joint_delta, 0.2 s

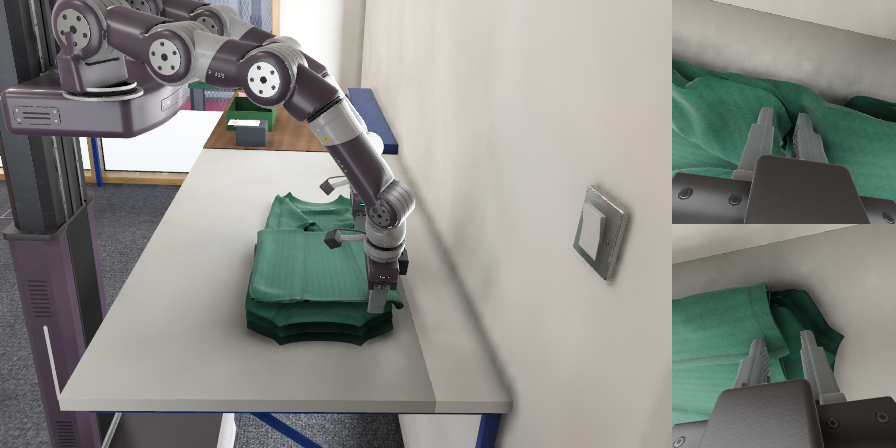R joints 19 101 -16 56 21 47 -34, 549 -299 72, -1 28 -96, -1 -96 -28, 32. L joints -18 100 -3 42 -9 44 25, 552 55 39, 0 12 -99, 0 -99 -12, 22. Torso joints 899. Base. Camera 406 -1199 632, 6 91 -41, 100 -5 5

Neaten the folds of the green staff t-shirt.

R499502500498502500500501 L500498502503497496503500 B500500500
